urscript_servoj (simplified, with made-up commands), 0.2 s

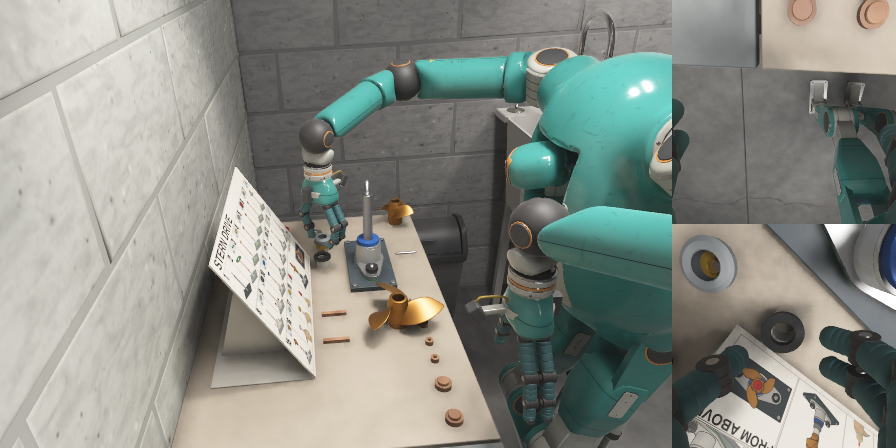R joints 88 49 -79 80 90 -79 -86, 545 -171 878, 1 1 -100, -72 70 0, 48, tips 0 -33 146, 12 32 146, -12 32 147. L joints 53 97 -52 143 -94 75 -27, 276 307 907, 0 0 -100, 0 -100 0, 126, tips 0 75 145, 12 -74 147, -12 -74 147. Torso joints 472. Base. Camera 535 842 1453, -2 -88 -47, -100 5 -5
right: servoj([1.5403, 0.8554, -1.3814, 1.4029, 1.5623, -1.3744, -1.4990])
right: rq_move(159)
right: set_thumb([0.000, -0.033, 0.146])
right: set_index([0.012, 0.032, 0.146])
right: set_middle([-0.012, 0.032, 0.147])
left: servoj([0.9325, 1.6930, -0.9162, 2.4906, -1.6372, 1.3141, -0.4798])
left: rq_move(0)
left: set_thumb([0.000, 0.075, 0.145])
left: set_index([0.012, -0.074, 0.147])
left: set_middle([-0.012, -0.074, 0.147])
set_torso([0.472])
set_base([0.000, 0.000, 0.0000])

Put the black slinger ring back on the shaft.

right: servoj([1.5456, 0.8526, -1.4063, 1.3953, 1.5693, -1.3520, -1.5026])
right: rq_move(161)
right: set_thumb([0.000, -0.032, 0.146])
right: set_index([0.012, 0.031, 0.146])
right: set_middle([-0.012, 0.031, 0.147])
left: servoj([0.9342, 1.6952, -0.9145, 2.4919, -1.6355, 1.3139, -0.4796])
